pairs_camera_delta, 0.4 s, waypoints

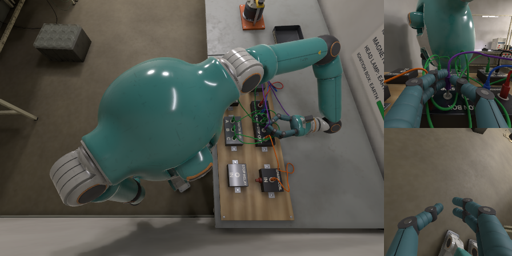R -376 317 1207, -30 -27 92, 42 -90 -13, 17, tips 0 -18 145, 12 16 146, -12 16 146. L 317 -7 747, -100 3 5, -1 -92 40, 4, tips 0 12 145, 12 -8 146, -12 -11 147. Base. Camera 1580, -5 -36 -93

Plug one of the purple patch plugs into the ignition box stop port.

R: position x=+0 y=+0 z=+0 grip=+1 thumb thumb_x=+0 thumb_y=+0 thumb_z=+0 index index_x=+0 index_y=+0 index_z=+1 middle middle_x=+0 middle_y=+0 middle_z=+1 | L: position x=+0 y=+0 z=+4 rotation rx=+0.0 ry=+0.1 rz=+0.0 grip=-4 thumb thumb_x=+0 thumb_y=-17 thumb_z=-8 index index_x=+0 index_y=+13 index_z=-6 middle middle_x=+0 middle_y=+14 middle_z=-6 | base forward=+0 left=+0 turn_left=+0.0
